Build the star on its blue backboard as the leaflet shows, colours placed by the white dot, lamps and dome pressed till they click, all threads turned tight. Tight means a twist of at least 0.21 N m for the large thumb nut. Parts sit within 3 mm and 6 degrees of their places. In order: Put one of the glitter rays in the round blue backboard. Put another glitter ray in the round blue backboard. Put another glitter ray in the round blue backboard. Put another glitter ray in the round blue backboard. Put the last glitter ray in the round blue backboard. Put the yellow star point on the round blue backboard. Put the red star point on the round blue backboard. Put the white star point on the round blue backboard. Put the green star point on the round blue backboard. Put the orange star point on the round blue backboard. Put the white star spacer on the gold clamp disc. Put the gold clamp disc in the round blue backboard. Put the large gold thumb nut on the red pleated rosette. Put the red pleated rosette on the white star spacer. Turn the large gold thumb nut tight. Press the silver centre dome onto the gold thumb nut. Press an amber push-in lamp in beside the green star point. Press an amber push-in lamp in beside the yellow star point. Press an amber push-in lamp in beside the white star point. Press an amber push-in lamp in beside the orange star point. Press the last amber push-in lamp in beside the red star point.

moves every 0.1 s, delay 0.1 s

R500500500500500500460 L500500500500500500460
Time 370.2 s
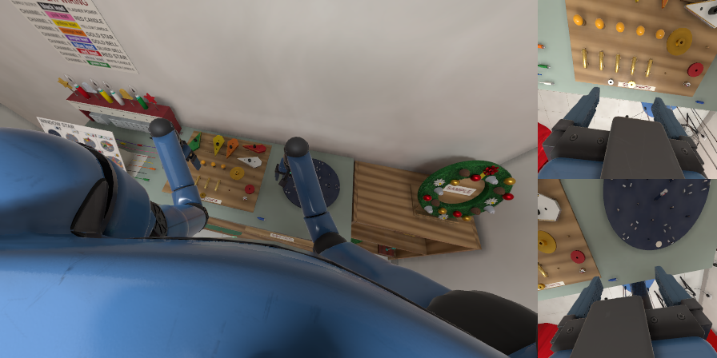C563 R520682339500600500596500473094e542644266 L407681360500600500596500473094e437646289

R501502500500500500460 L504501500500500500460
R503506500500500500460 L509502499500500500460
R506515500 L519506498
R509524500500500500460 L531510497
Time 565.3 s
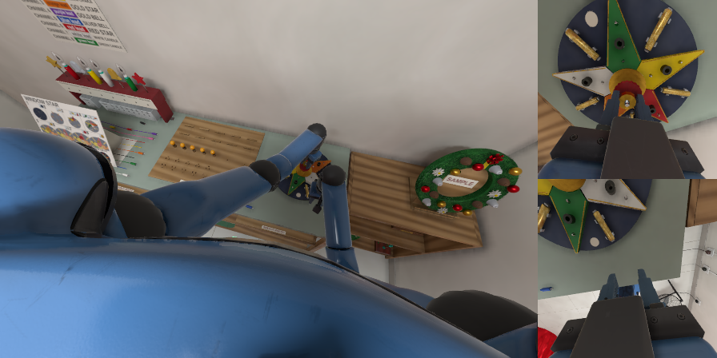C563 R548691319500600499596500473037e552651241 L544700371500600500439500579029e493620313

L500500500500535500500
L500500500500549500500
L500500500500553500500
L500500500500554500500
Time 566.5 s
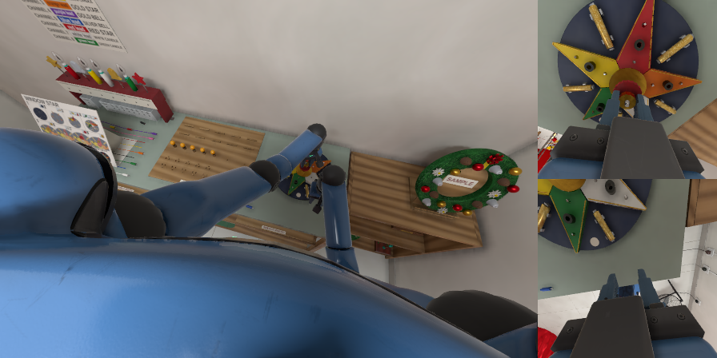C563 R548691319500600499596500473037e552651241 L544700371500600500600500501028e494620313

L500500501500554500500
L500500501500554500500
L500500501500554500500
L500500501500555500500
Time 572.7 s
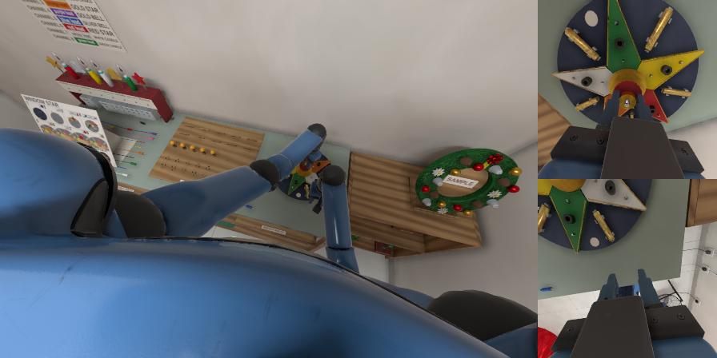C563 R548691319500600499596500473037e552651241 L544701371500600500439500579028e494620313

L499500500500523500500
L499500500500544500500
L499500500500553500500
L499500500500554500500
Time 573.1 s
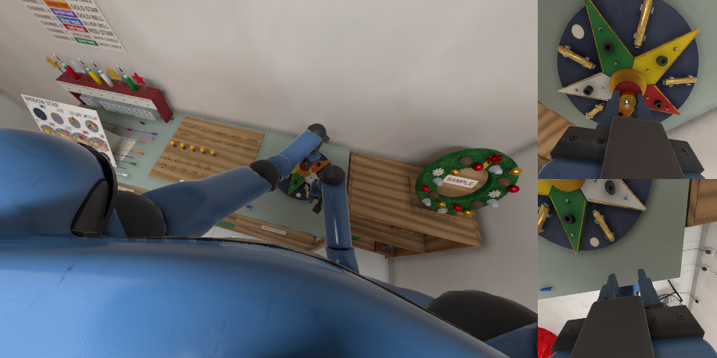C563 R548691319500600499596500473037e552651241 L544701371500600500470500595028e493620313

L499500500500554500500
L499500500500554500500
L499500500500554500500
L499500501499554500500
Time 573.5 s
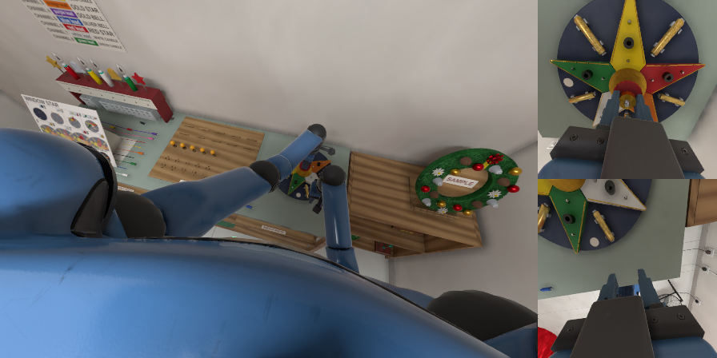C563 R548691319500600499596500473037e552651241 L544701371500600500550500587028e493620312

L500500501499554500500
L500500501500554500500
L500500501500555500500
L500500501500555500500
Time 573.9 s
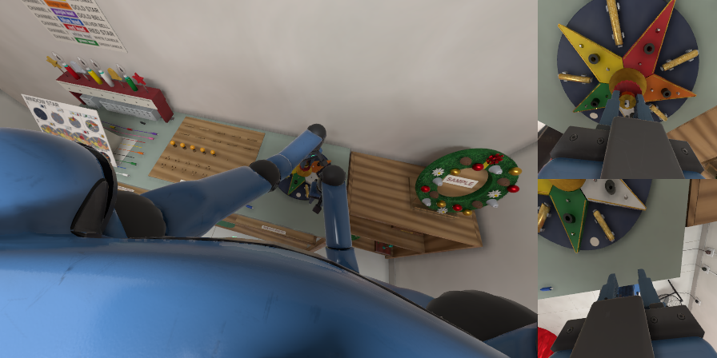C563 R548691319500600499596500473037e552651242 L544701371500600500598500522028e494620313

L500500501500554500500
L500500501500554500500
L500500501500554500500
L500500501500554500500
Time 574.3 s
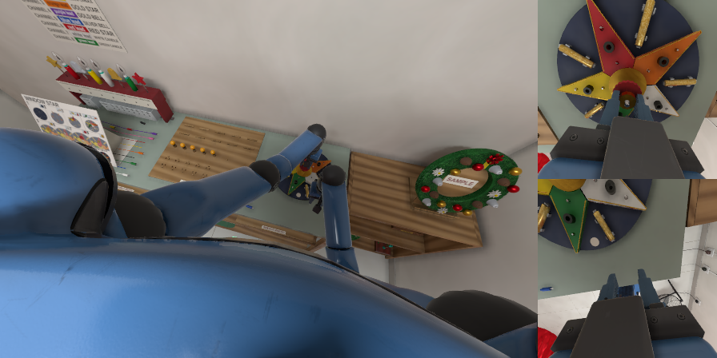C563 R548691319500600499596500473037e552651241 L544701371500600500582500442028e494620313

L501500501500554500500
L501500501500554500500
L501500501500554500500
L501500500500554500500
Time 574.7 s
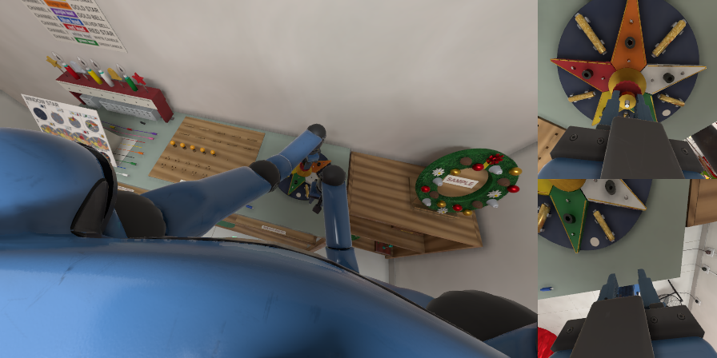C563 R548691319500600499596500473037e552651241 L544701371500600500513500401028e494620313

L501500500500554500500
L501500500500555500500
L501500500499555500500
L501500500499554500500
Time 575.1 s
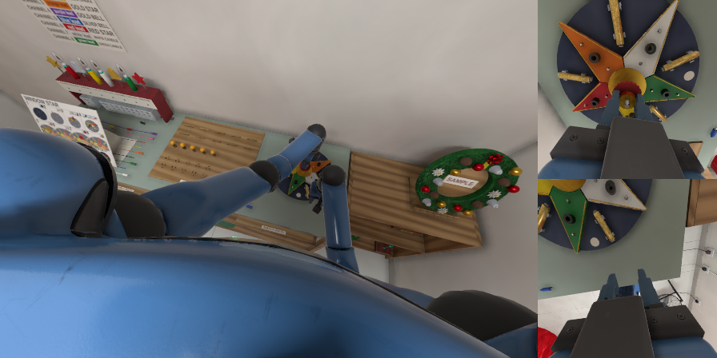C563 R548691319500600499596500473037e552651241 L544701371500600500435500424028e494620312

L501500500500554500500
L500500499500554500500
L500500499500554500500
L500500499500550500500
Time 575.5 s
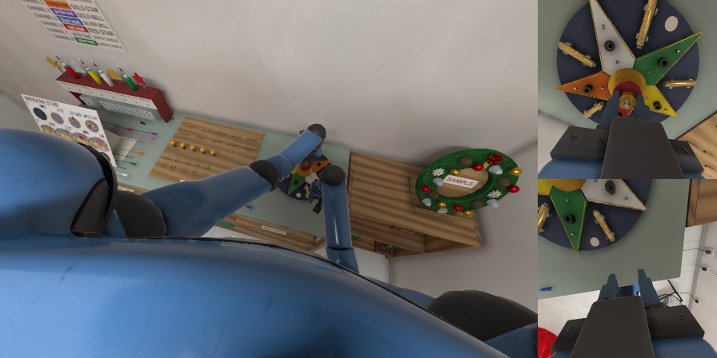C563 R548691318500600499596500473037e552651241 L544701371500600500400500496028e493620312

L500500499500531500500
L500500499500511500500
hold
hold
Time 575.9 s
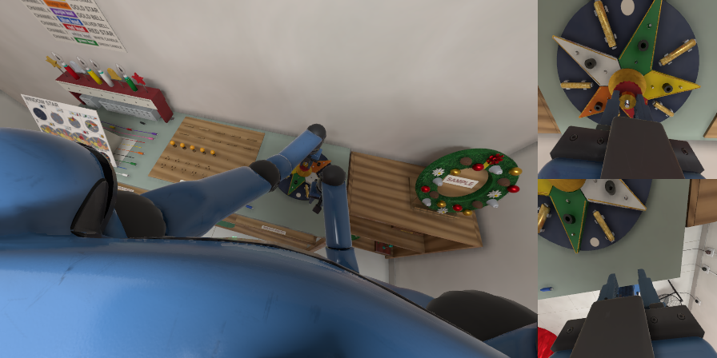C563 R548691318500600499596500473037e552651241 L544701371500600500410500543028e493620313

L500500499500500501510
hold
hold
hold
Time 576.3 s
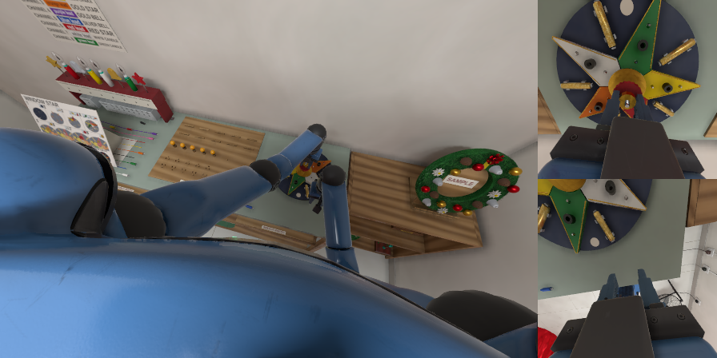C563 R548691318500600499596500473037e552651241 L544701371500600500410500544028e494620313

hold
hold
L500499501500496500500
L500499501500477500500
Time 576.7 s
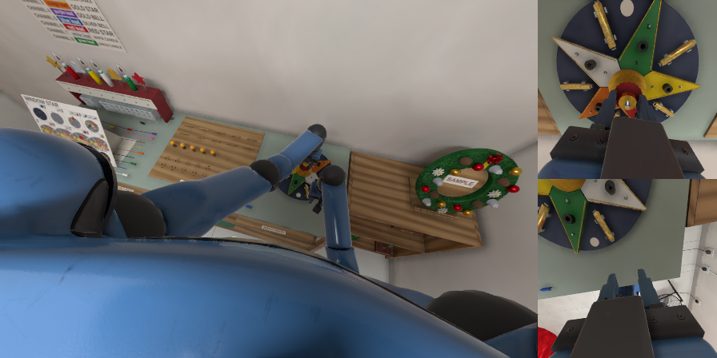C563 R548691319500600499596500473037e552651241 L544701371499600500410499544038e494620313

L499500500500456500500
L499500500500447500500
L500499500501446500500
L501499500501446500500
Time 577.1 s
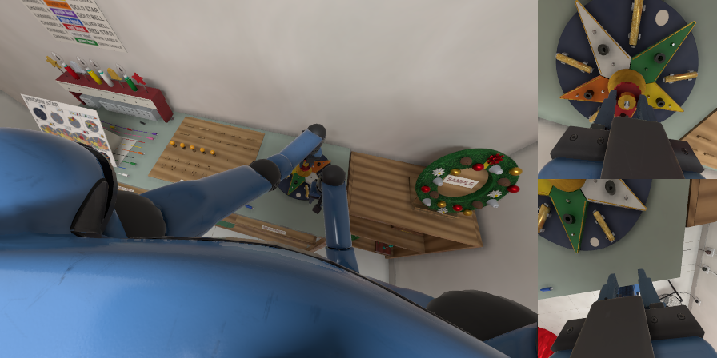C563 R548691318500600499596500473037e552651241 L544701371500600499401499489038e494619313

L500500499500446500500
L500500499500446500500
L500500500500446500500
L500500500500446500500
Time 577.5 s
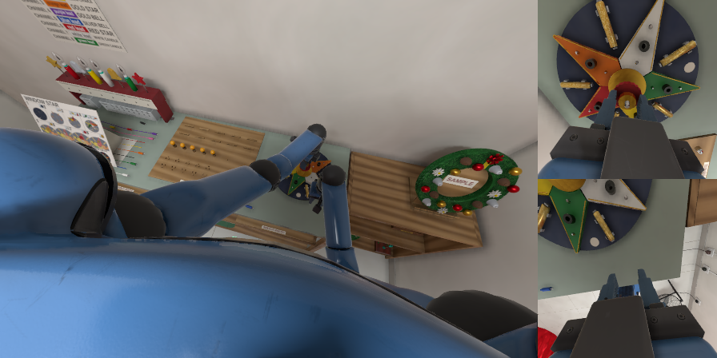C563 R548691319500600499596500473037e552651241 L544701371500600500441500420038e494620313

L499499500500445500500
L500499499500446500500
L500500500500446500500
L500500500500446500500
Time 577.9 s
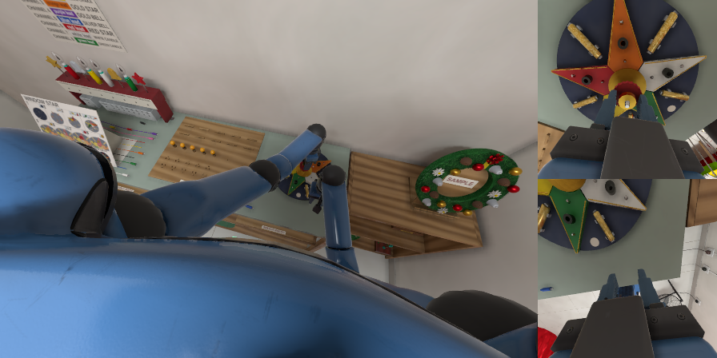C563 R548691319500600499596500473037e552651241 L544701371500600500529500404038e494620313

L500500500500446500500
L500500499500446500500
L500499500500446501500
L500500500500446501500
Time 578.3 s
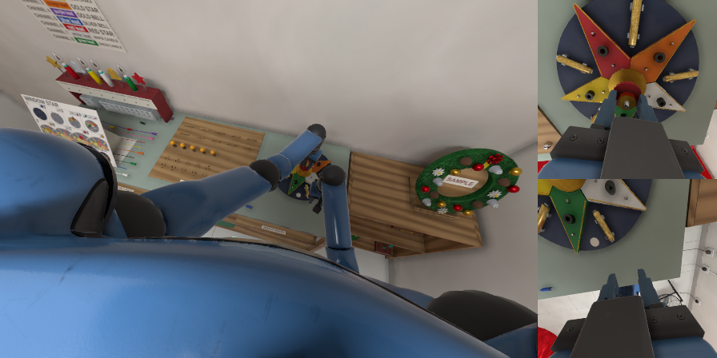C563 R548691318500600499596500473037e552651241 L544701371500600500585500448038e494620313

L500500500501446500500
L500499499501446500500
L500499499500445500500
L500500500500445500500
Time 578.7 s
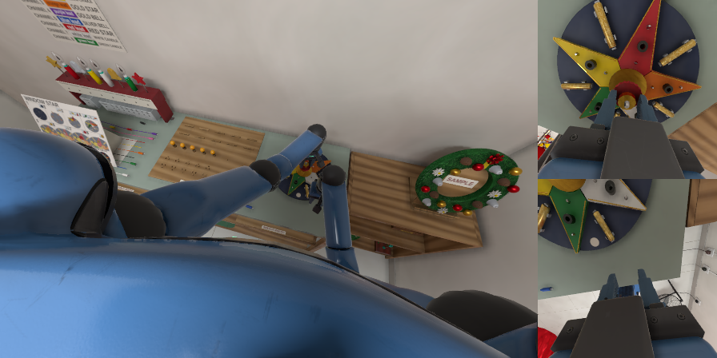C563 R548691318500600499596500473037e552651241 L544701371499600500596501528038e494620313

L499500501501446500500
L500499500501446500500
L500500499500446500500
L500500500500446500500
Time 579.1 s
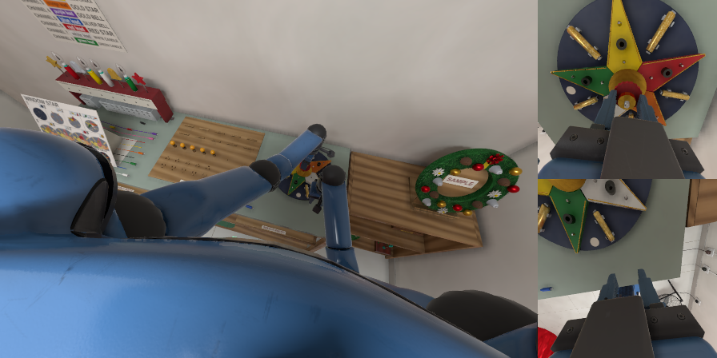C563 R548691318500600499596500473037e552651241 L544701371499600500544500590038e494620313

L500500500501446500500
L500499500501446500500
L500500500500450500500
L500500500500469500500
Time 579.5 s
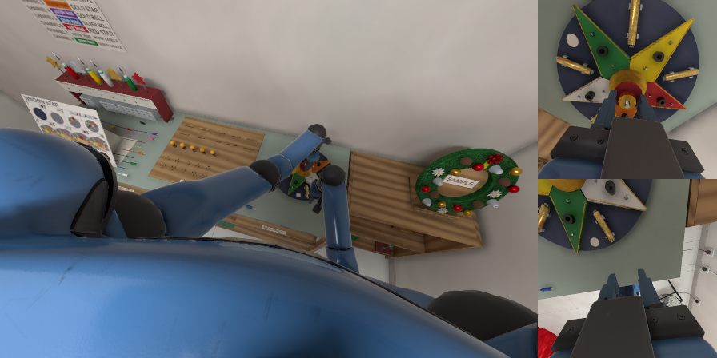C563 R548691319500600499596500473037e552651241 L544701371499600500463500593038e494620313

L500500500500489500500
hold
L500499500500500500462
hold
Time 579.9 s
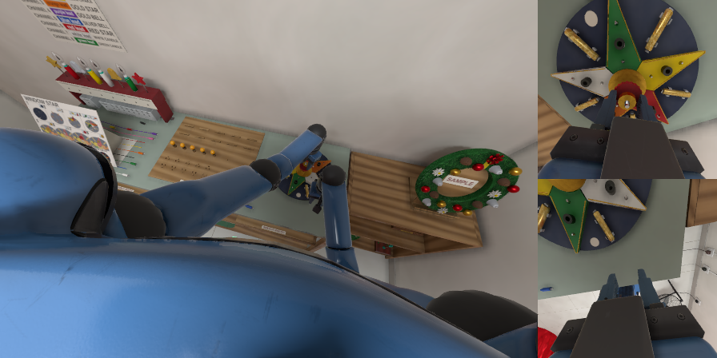C563 R548691319500600499596500473037e552651241 L544701371500600500439500579038e494619313

hold
hold
hold
hold
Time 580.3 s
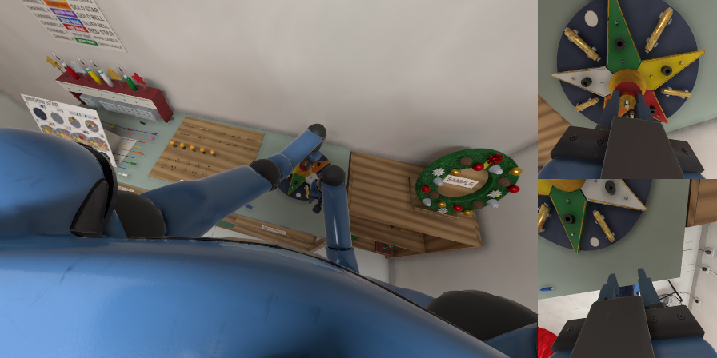C563 R548691319500600499596500473037e552651241 L544701371499600500439500579029e494619313

L500500499500504500500
L500500499500523500500
L500500499500544500500
L500500499500553500500
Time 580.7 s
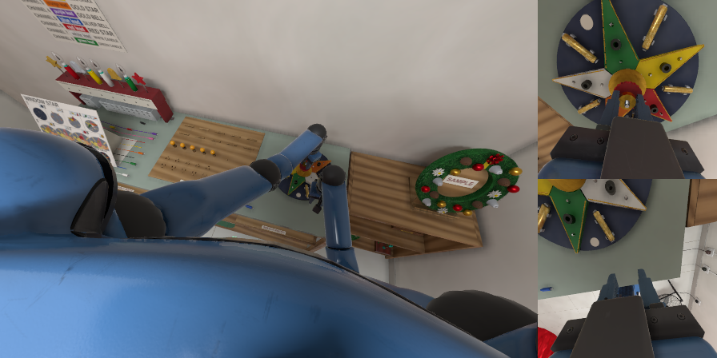C563 R548691318500600499596500473037e552651241 L544701371499600500452500587028e494620313

L499500500500554500500
L499500500499554500500
L499500500499554500500
L500500500499554500500
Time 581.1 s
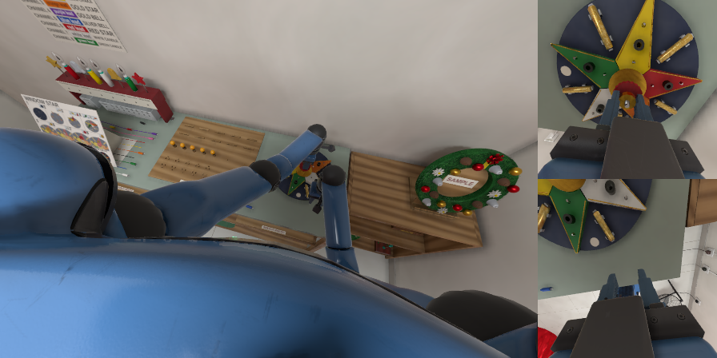C563 R548691319500600499596500473037e552651241 L544701371500600500540500591028e494620313

L500500500499554500500
L500500500499554500500
L500500500499554500500
L500500500499554500500
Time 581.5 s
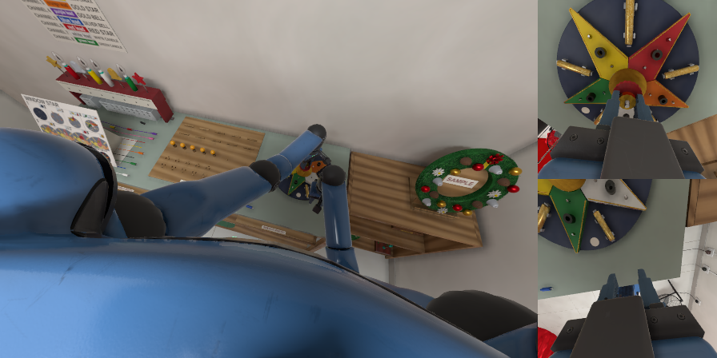C563 R548691319500600499596500473037e552651241 L544701371500600500591500542028e494620313

L500500500500554500500
L500500500500554500500
L500500500500555500500
L500500500500555500500
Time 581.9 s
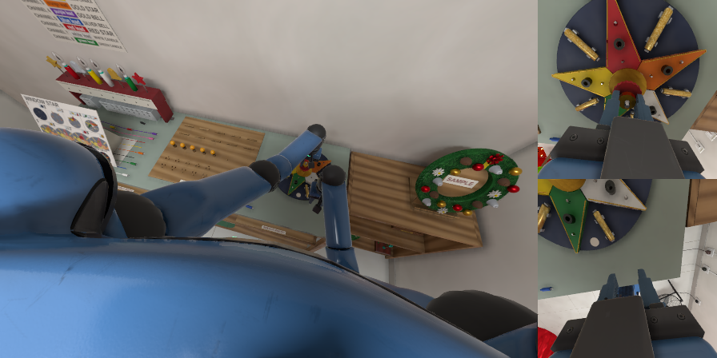C563 R548691319500600499596500473037e552651241 L544701371500600500592500461028e493620313

L500500500500554500500
L500500500500554500500
L500500500500554500500
L500500500500554500500
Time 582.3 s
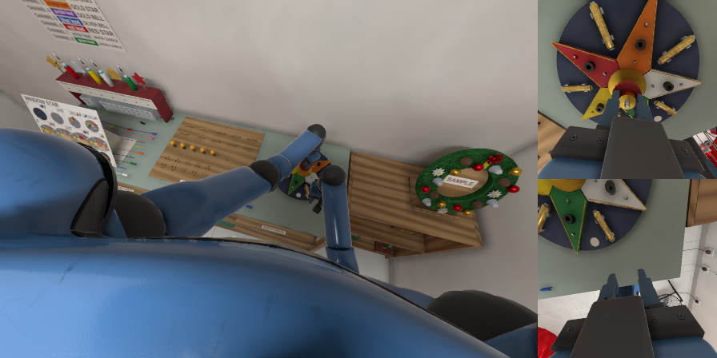C563 R548691319500600499596500473037e552651241 L544701371500600500533500406028e493620313

L500500500500554500500
L500500500500554500500
L500500500500554500500
L500500499500554500500
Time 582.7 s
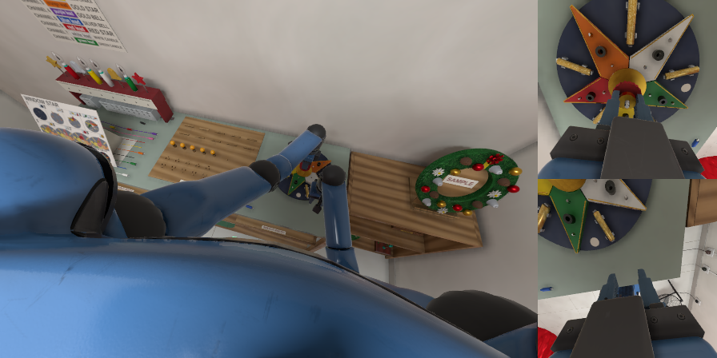C563 R548691319500600499596500473037e552651241 L544701371500600500453500412028e493620313

L500500499500555500500
L500500499500555500500
L500500499500554500500
L500500499499554500500
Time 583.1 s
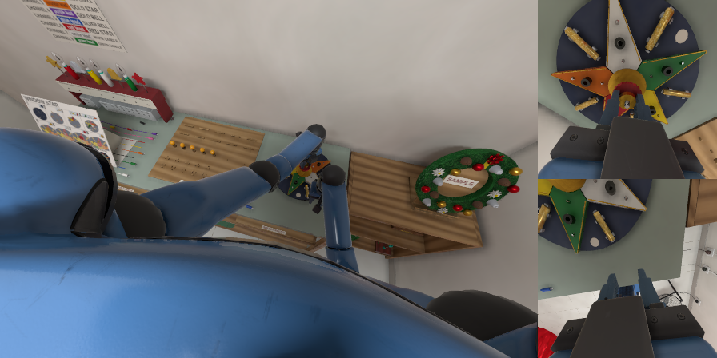C563 R548691318500600499596500473037e552651241 L544701371500600500403500475028e493620312

L500500499499551500500
L500500499500531500500
L500500499500511500500
hold
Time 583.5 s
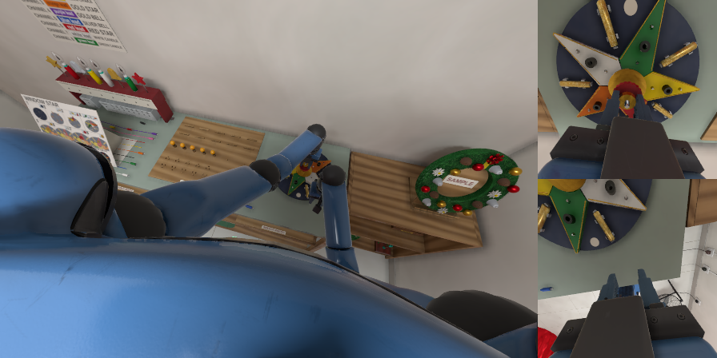C563 R548691318500600499596500473037e552651241 L544701371500600500410500543028e494620313

hold
L500500499500499500510
hold
hold
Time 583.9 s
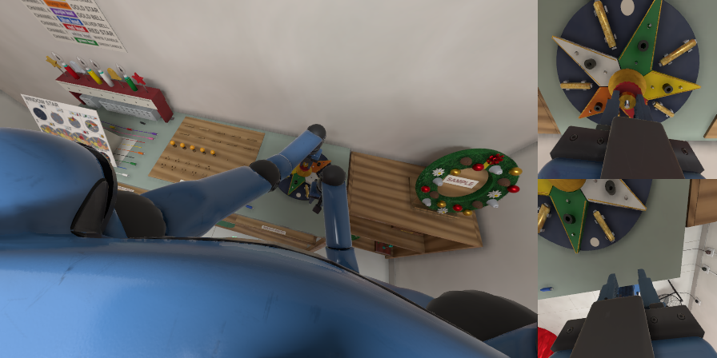C563 R548691318500600499596500473037e552651241 L544701371500600500410500543028e494620313

hold
hold
hold
hold
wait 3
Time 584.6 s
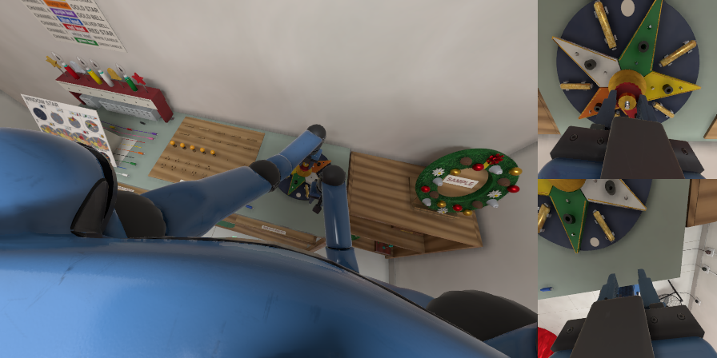C563 R548691319500600499596500473037e552651241 L544701371500600500410500543038e494620313

L500499501500497500500
L500499501500477500500
L500500500500456500500
L499500500500448500500
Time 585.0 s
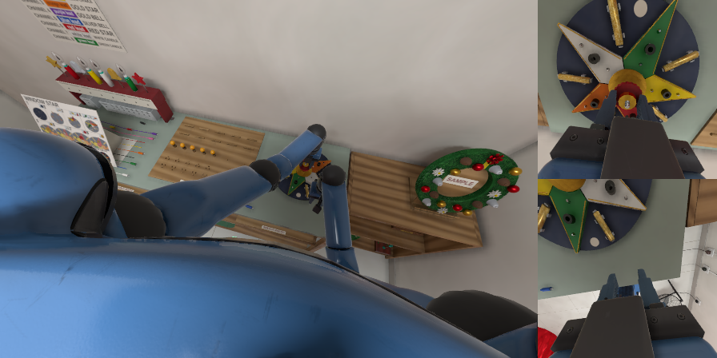C563 R548691318500600499596500473037e552651241 L544701371500600500402500520038e494620313

L499500500500447501500
L500499499500446501500
L501499499501446500500
L500500500501446500500
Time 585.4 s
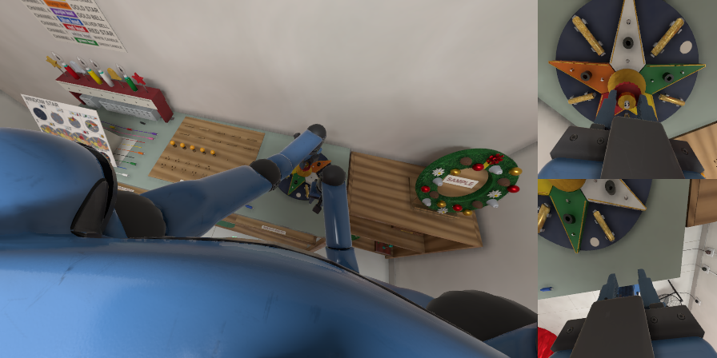C563 R548691319500600499596500473037e552651241 L544701371500600500419499442038e494619313

L500500500500446500500
L500499500500446500500
L500499500500446500500
L500500500500446500500
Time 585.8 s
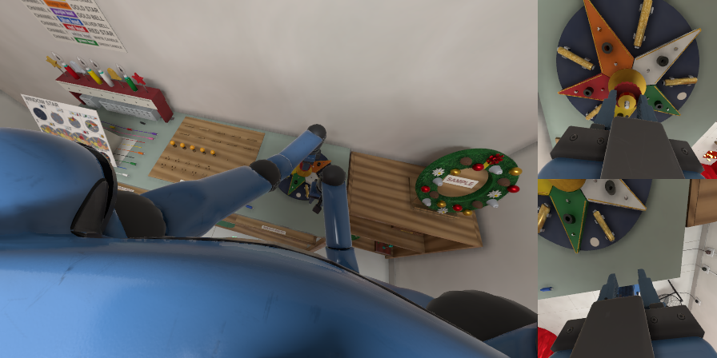C563 R548691319500600499596500473037e552651241 L544701371500600500488500401038e494620313

L500500500500446500500
L499499500500446500500
L499499500500446500500
L500500499500446500500
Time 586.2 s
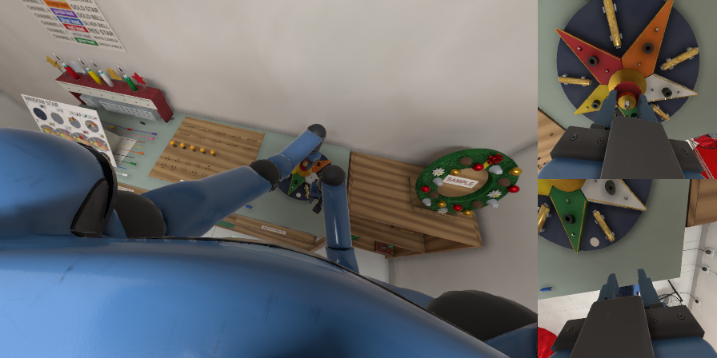C563 R548691319500600499596500473037e552651241 L544701371500600500565500424038e494620313

L500500499500446500500
L500499500500446500500
L500499500500446500500
L500500500500446500500
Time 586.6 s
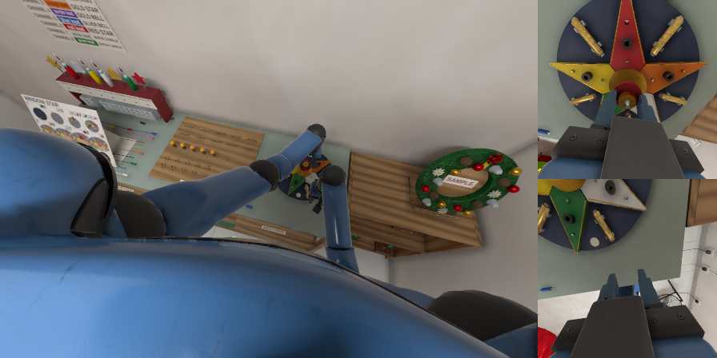C563 R548691319500600499596500473037e552651241 L544701371500600500600500496038e494620313

L500500500500450500500
L500499500500469500500
hold
hold
